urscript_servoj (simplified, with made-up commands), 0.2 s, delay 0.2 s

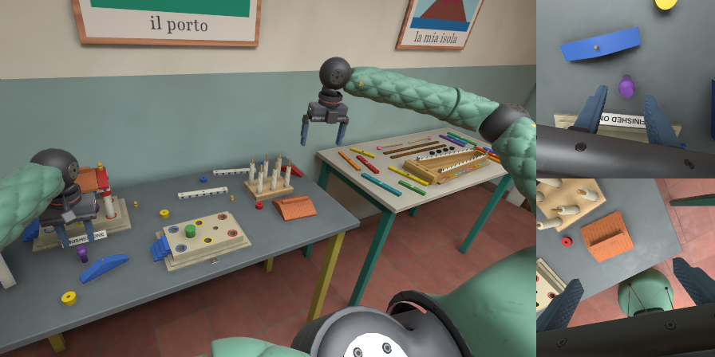R joints 102 26 -85 99 -78 98 -106, 739 24 268, 0 0 -100, 0 -100 0, 110. L joints 117 94 -115 107 89 -92 23, 573 708 79, 0 0 -100, -17 98 0, 44. Torso joints 468. Camera -58 411 651, 82 -23 -53, -21 -97 9
right: servoj([1.7792, 0.4513, -1.4816, 1.7219, -1.3610, 1.7146, -1.8472])
right: rq_move(0)
left: servoj([2.0371, 1.6431, -2.0071, 1.8714, 1.5452, -1.6041, 0.4094])
left: rq_move(153)
set_torso([0.468])

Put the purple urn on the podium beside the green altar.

right: servoj([1.7779, 0.4517, -1.4826, 1.7232, -1.3622, 1.7135, -1.8466])
left: servoj([2.0706, 1.6459, -2.0488, 1.8703, 1.5352, -1.5960, 0.4075])
set_torso([0.469])
